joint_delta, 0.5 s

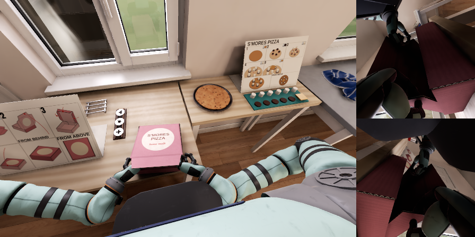R joints 29 51 -99 131 -52 -75 65, 277 -75 961, 93 5 -38, 10 92 37, 5, tips 10 24 91, 16 46 89, 5 38 52. L joints 47 54 -115 126 -49 -83 84, 315 107 950, 93 -8 -35, -6 93 -36, 0, tips 11 -25 92, 17 -37 88, 5 -39 52. Torso joints 358. Base. Head -12 52. Camera 79 -15 1480, 58 -13 -81, -21 -98 1

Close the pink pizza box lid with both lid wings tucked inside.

R543624520547575511551545t503474512i495544513m500499509 L499500500497499501503500t504491494i502507495m500500501 B500500500
